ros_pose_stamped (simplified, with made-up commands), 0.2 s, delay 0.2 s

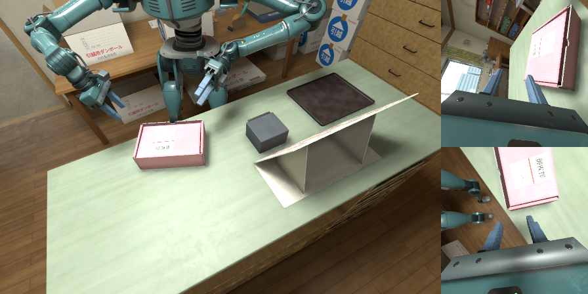R 484 -164 177, -3 38 -93, 100 10 0, 50. L 450 120 203, 83 -48 -28, -34 -4 -94, 50. Base. Camera 1029 248 695, -60 -8 -80, -5 100 -6
right_pose: {position: {x: 0.4843, y: -0.1638, z: 0.1771}, orientation: {x: -0.659, y: -0.727, z: -0.131, w: 0.142}}
right_gripper: {position: 0.0502}
left_pose: {position: {x: 0.4502, y: 0.1195, z: 0.2026}, orientation: {x: -0.469, y: 0.650, z: -0.547, w: 0.243}}
left_gripper: {position: 0.0497}
base: {forward: 0.0000, left: 0.0000, turn_left: 0.000}

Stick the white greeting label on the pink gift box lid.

right_pose: {position: {x: 0.4824, y: -0.2014, z: 0.1910}, orientation: {x: -0.659, y: -0.727, z: -0.129, w: 0.143}}
right_gripper: {position: 0.0501}
left_pose: {position: {x: 0.4502, y: 0.1194, z: 0.2024}, orientation: {x: -0.469, y: 0.649, z: -0.547, w: 0.244}}
base: {forward: 0.0001, left: -0.0001, turn_left: 0.000}
